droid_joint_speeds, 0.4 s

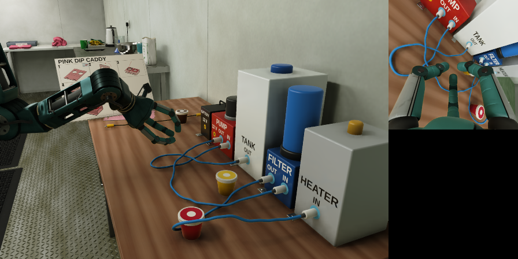R joints 41 3 113 45 -92 49, 489 -211 133, 71 -33 -62, -22 -94 26, 21, tips 0 -18 153, 16 9 152, -16 9 152. Torso joints 716. Base. Camera 10 -891 450, 60 72 -35, 77 -64 0

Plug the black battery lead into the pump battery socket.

[-0.01, 0.02, -0.03, -0.01, 0.01, 0.00, 0.86, 0.000, 0.000, 0.000, 0.000, 0.000, 0.000, 0.000, 0.000, 0.000, 0.000, -0.177, -0.011, 0.332]
